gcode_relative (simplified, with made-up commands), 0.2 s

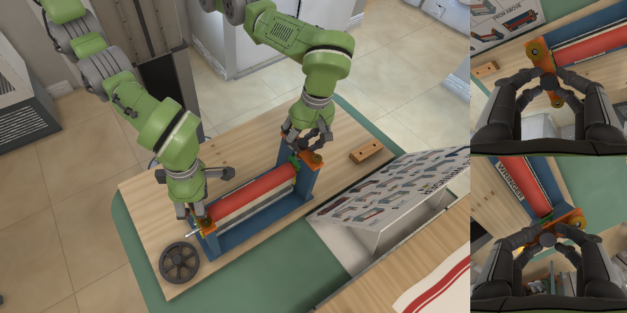R 578 -136 231, 0 1 -100, 87 -49 0, 19, tips 19 -18 147, 18 17 147, -18 18 146, -18 -18 147. L 575 163 231, 0 0 -100, -36 -93 0, 19, tips 19 18 146, 18 -17 147, -18 -18 147, -18 17 147. Base. Camera 851 -181 800, -48 26 -83, 51 86 -3

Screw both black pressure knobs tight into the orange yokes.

T1 G91 G1 X0.6 Y-2.0 Z14.1 A-0.4 B-0.2 C0.5 S19.0
T2 G91 G1 X-0.2 Y-1.1 Z12.2 A0.0 B0.1 C0.5 S19.2
